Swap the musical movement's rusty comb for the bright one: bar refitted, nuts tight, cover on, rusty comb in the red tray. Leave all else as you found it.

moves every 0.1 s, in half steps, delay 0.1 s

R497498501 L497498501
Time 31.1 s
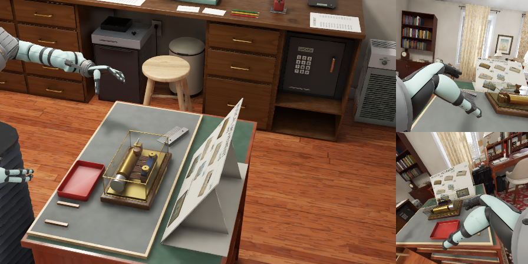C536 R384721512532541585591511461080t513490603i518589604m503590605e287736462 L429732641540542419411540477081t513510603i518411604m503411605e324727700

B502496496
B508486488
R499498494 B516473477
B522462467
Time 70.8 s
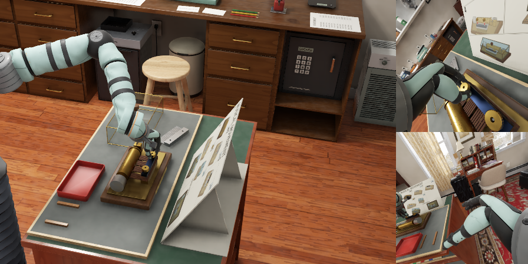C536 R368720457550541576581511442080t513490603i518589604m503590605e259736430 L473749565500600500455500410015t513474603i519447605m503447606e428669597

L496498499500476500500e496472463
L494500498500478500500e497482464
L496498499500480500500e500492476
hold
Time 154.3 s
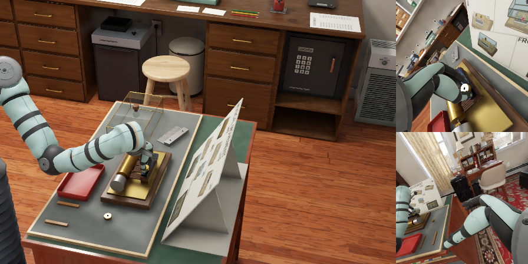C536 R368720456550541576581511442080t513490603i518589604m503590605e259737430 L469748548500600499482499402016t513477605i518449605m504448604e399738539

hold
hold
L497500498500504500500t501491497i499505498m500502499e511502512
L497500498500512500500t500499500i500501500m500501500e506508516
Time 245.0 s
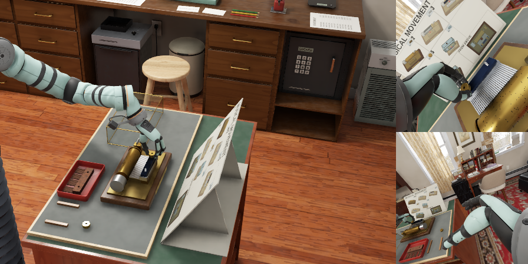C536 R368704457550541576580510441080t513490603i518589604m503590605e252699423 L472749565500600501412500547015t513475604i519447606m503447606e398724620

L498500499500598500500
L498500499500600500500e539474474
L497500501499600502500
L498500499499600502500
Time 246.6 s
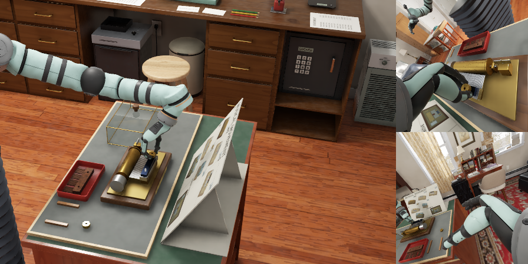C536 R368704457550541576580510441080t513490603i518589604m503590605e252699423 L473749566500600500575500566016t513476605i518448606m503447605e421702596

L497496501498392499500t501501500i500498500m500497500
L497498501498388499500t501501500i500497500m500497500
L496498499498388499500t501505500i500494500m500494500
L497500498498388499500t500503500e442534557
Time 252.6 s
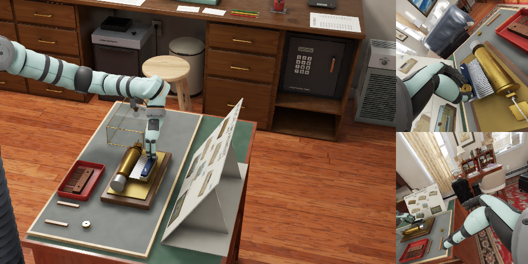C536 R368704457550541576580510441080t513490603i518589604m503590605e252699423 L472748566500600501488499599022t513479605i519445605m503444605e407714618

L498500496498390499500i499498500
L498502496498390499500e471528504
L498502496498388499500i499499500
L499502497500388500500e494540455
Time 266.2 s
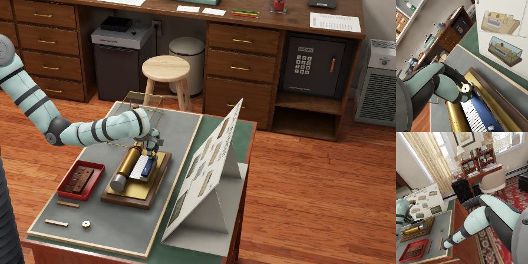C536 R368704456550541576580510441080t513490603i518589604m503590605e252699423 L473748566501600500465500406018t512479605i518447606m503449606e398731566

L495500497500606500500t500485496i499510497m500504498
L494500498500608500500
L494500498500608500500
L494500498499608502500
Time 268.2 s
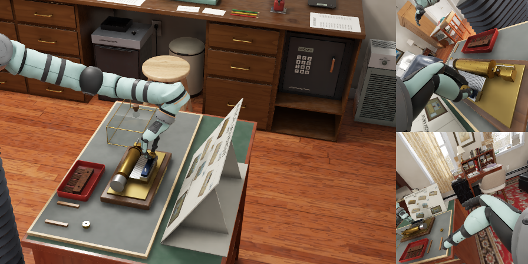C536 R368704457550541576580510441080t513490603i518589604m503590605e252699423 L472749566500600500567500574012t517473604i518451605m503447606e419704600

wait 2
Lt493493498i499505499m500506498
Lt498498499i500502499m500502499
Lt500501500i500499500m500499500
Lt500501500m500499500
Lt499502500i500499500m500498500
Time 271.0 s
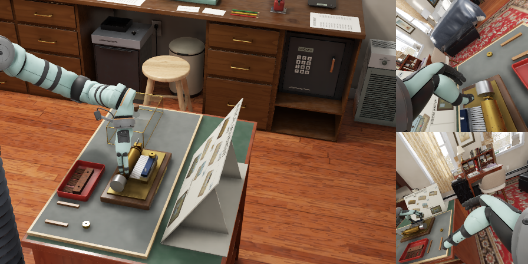C536 R368704457550541576580510441080t513490603i518589604m503590605e252699423 L452741537501600501476499597033t513483604i518438605m504438605e407719611

L451518429497424501500e473544468
L450524428500424500500e471548449
L448528427500424500500e466550432
L446534425500424500500
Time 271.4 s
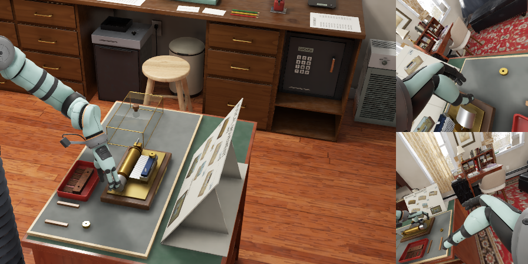C536 R368704457550541576580510441080t513490603i518589604m503590605e252699423 L442745522500600500427500568033t513483604i518438605m504438605e402729601

L446542425500426500500
L453546434500438500500
L462550448501452498500
L476546467501468498500
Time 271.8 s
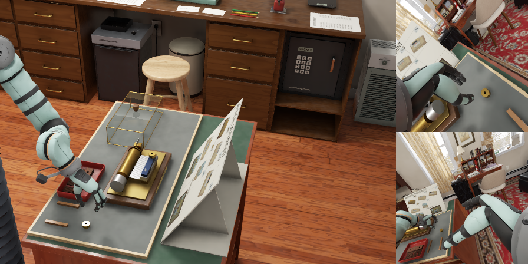C536 R368704456550541576580510441080t513490603i518589604m503590605e252699423 L432753507500600499403500523033t513483604i518438605m504438605e391739577

L487538484501482498500
L493522496500492500500
hold
L498504499
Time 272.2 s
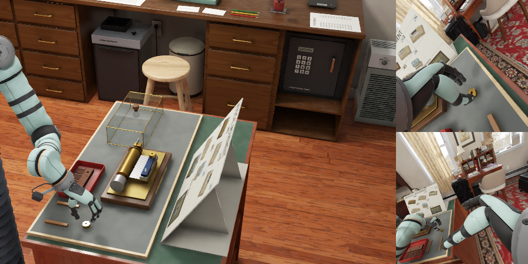C536 R368704457550541576580510441080t513490603i518589604m503590605e252699423 L429759504501600499401501511033t513483604i518438605m504438605e385741571

hold
L498506499
L497522501502500501500
L496540502
L497538501e513498535
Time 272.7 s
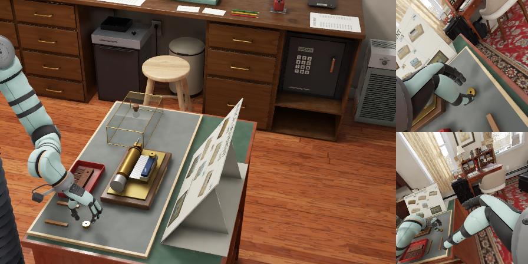C536 R368704457550541576580510441080t513490603i518589604m503590605e252699423 L429761504500600500401500511033t513483604i518438605m504438605e385741572

L498526499e515496532
L498514499
hold
hold
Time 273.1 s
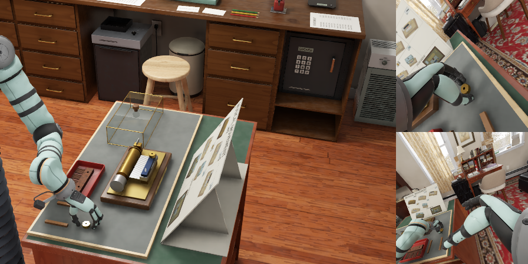C536 R368704457550541576580510441080t513490603i518589604m503590605e252699423 L429767505500600500401500511033t513483604i518438605m504438605e386741575

hold
hold
L499504497
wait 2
Lt500498500i500502500m500503500
Lt500496500i500505500m500505500
hold
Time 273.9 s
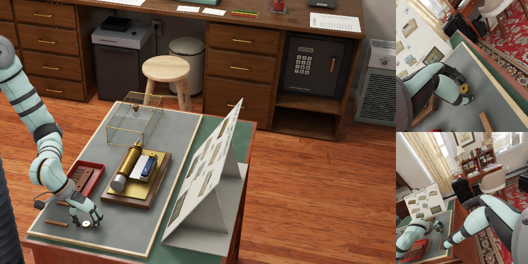C536 R368704457550541576580510441080t513490603i518589604m503590605e252699423 L429767504500600500401500511033t513483604i518438605m504438605e386741575

Lt500496500i500505500m500505500
Lt500496500i500505500m500505500
Li500505500m500505500
Lt500497500i500506500m500505500
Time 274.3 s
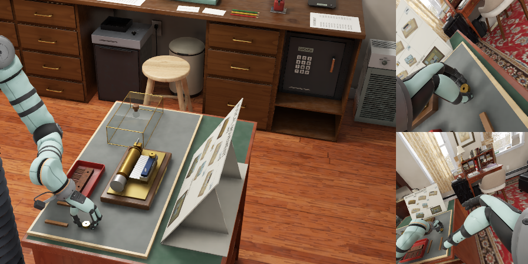C536 R368704457550541576580510441080t513490603i518589604m503590605e252699423 L429767504500600500401500511023t513479604i518442606m504444605e386741575

Lt499501500i500507500m500503500
Li500507499m500500499
Li500509499m500499499
Li500509499
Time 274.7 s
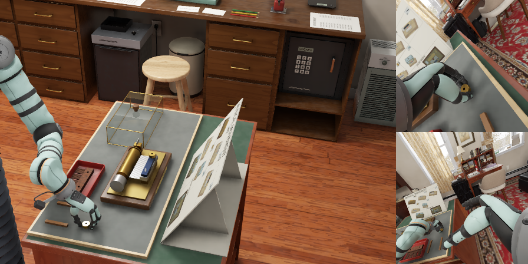C536 R368704457550541576580510441080t513490603i518589604m503590605e252699423 L429767504500600500401500511020t513479605i518446606m504447606e386741575

Lt500497500i500503499m500501500
Lt501492499i500505498m500503500
Lt502487497i499507497m500504499
Lt502487497i499509497
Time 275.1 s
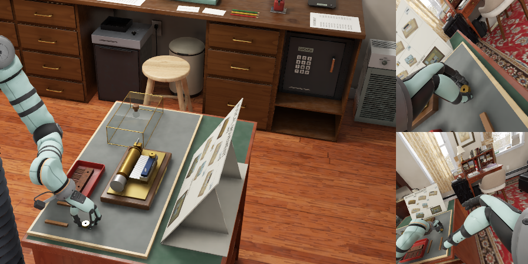C536 R368704457550541576580510441080t513490603i518589604m503590605e252699423 L429767504500600500401500511018t512479605i518449606m504447605e386741575

L498498499t501487497i499510497m500505499
L498492499
L499484497t500492498i500507498m500504499
L499476497i500506498
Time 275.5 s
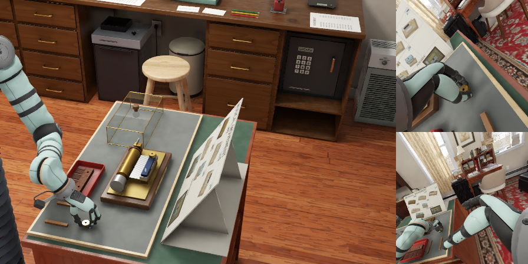C536 R368704457550541576580510441080t513490603i518589604m503590605e252699423 L429766505500600500401500511015t513477604i518451606m503448606e385741574

L498468499
L498466499
L497480498
hold
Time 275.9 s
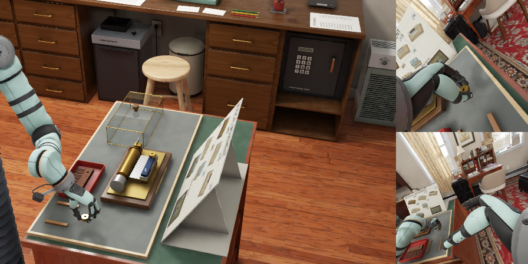C536 R368704457550541576580510441080t513490603i518589604m503590605e252699423 L429760504500600500401500511015t513477605i518451606m503448605e385741572

hold
L511488509503492499500
L522474524503480499500e509498511
L538464540500464500500e517494511
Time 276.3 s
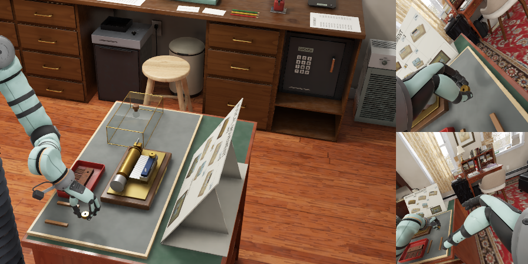C536 R368704457550541576580510441080t513490603i518589604m503590605e252699423 L430759505500600500401500510015t513477605i518451606m503448605e384741571

L553456555498448499500t501489497i499506498m500504498e511494495
L562452566501434498500t501488497i499507498m500505498e499494473
L564456570501426498500t501487497i499508497e495488453
L564460570501422498500e504476447
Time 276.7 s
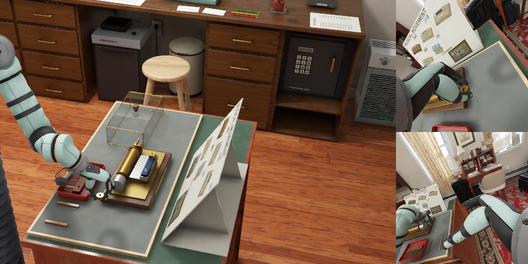C536 R368704457550541576580510441080t513490603i518589604m503590605e252699423 L442748517500600500404500472015t513477604i518451606m503448605e384739565

L562464568503420499500m501505498e522466452
L563470571504420498500
L566476573504422498500
L564486570502432497500
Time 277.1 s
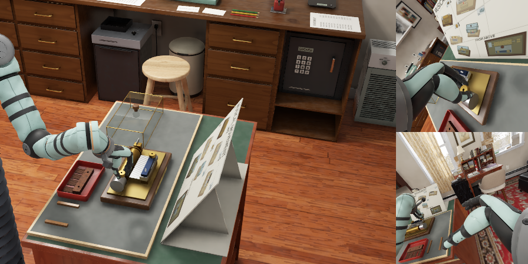C536 R368704456550541576580510441080t513490603i518589604m503590605e252699423 L456740533499600500436500423015t513477605i518451605m503448605e386732550

L555498561502446497500
L539516546502462497500
L522530529501476498500
L508528513499486497500
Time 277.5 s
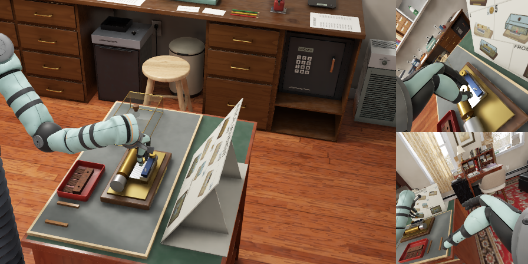C536 R368704457550541576580510441080t513490603i518589604m503590605e252699423 L469740547499600501473501404015t513477605i518452605m504448605e396723547

L501522503
L497514501t500489497i500505498
Lt500491497i500504498m500504498
hold
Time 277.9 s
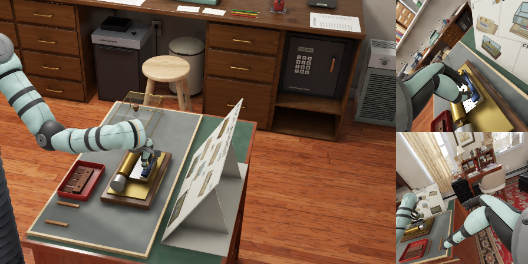C536 R368704456550541576580510441080t513490603i518589604m503590605e252699423 L470745549500600501480501402015t513477605i518451605m504448605e397723549

Lt500491498
Li499505499
hold
hold
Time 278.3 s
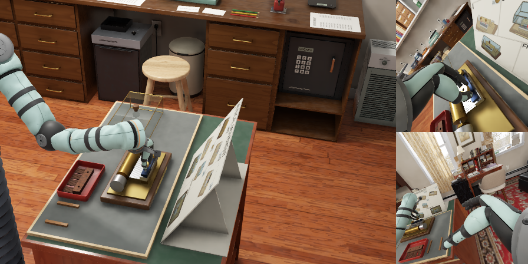C536 R368704457550541576580510441080t513490603i518589604m503590605e252699423 L470745549500600501479501402015t513477604i518451605m503448605e397723549

L496498499
hold
hold
L497500498
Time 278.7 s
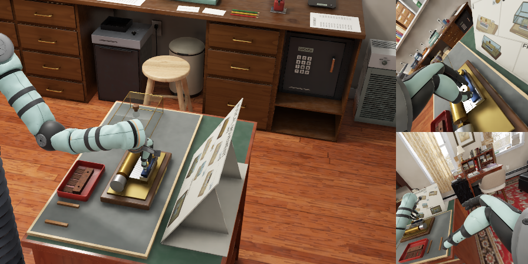C536 R368704457550541576580510441080t513490603i518589604m503590605e252699423 L470745549500600501479501402015t513477605i518451606m503448605e397723549

hold
L497502498
L498506496
L498508496499500502500
L497508498
L497506498
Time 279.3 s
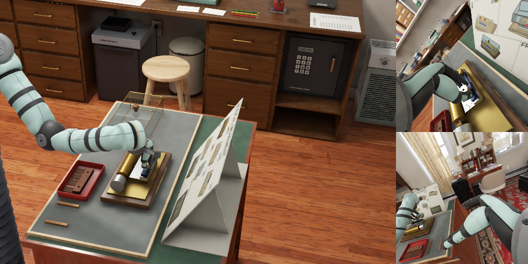C536 R368704457550541576580510441080t513490603i518589604m503590605e252699423 L470746548500600500479500402015t513477605i518451606m503448605e397723549

L498508499
L497510501
L496510499
L497508498
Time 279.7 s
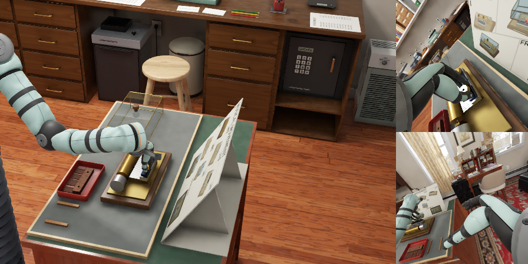C536 R368704457550541576580510441080t513490603i518589604m503590605e252699423 L470748548500600500479500402015t513477605i518451606m503448605e397724550

hold
hold
Lt500489497i500506498m501505498
Lt500488497i500507498
L494502498500510500500t500487496i500507497
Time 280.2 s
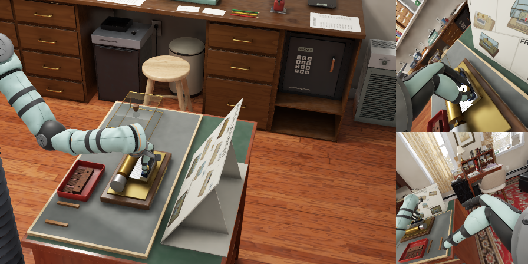C536 R368704457550541576580510441080t513490603i518589604m503590605e252699423 L470748548500600500479500402015t513477605i518451606m503448605e397724550

L492500497500524500500
L492500497498548499500
L494500498498580499500t499488497m500506498
L494500498500602500500
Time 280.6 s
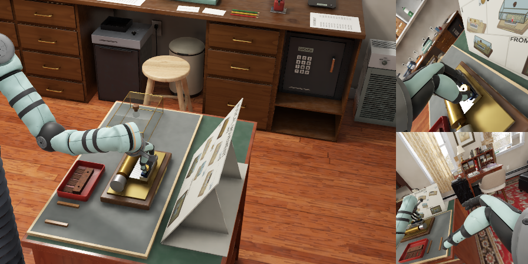C536 R368704456550541576580510441080t513490603i518589604m503590605e252699423 L470748548500600500461500408015t513476604i519450605m504448605e395728555

L494500498500608500500e512532648
L494500498500610500500
L494500498500610500500
L494500498500610500500e522472650
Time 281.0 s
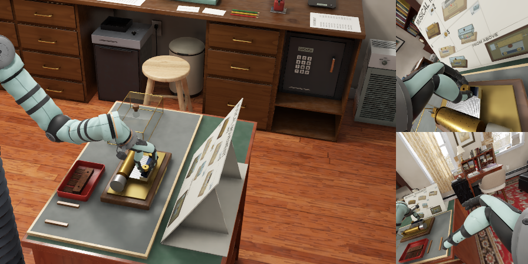C536 R368704456550541576580510441080t513490603i518589604m503590605e252699423 L470748547500600500407500464015t514476604i518450605m504448605e395736581

L493500500499608502500
L493500500499608502500
L494500501499610502500
L494500501499608502500e520460549
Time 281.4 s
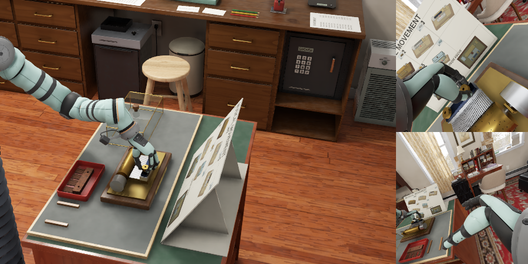C536 R368704457550541576580510441080t513490603i518589604m503590605e252699423 L469749547500600501410499544014t514476604i518450605m504448605e400729605

L496500502497608501500
L497500501497608501500e533466493
L497500501499608502500
L499500502499608502500
